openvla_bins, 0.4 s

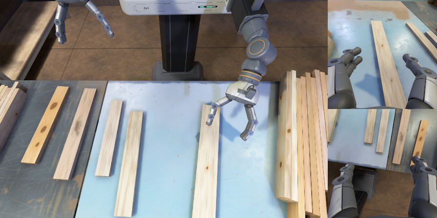R -240 -228 537, 8 80 60, -99 15 -6, 126, tips 0 -75 146, 12 74 147, -12 74 147. L 197 59 543, -35 92 15, -91 -37 16, 94, tips 0 56 146, 12 -55 146, -12 -55 146. Camera 637, -5 -48 -87

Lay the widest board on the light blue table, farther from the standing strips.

128 128 128 128 128 128 255 128 128 128 128 128 128 128 128 128 97 187 145 139 149 96 191 128 128 128 128 128 128 128 128 128
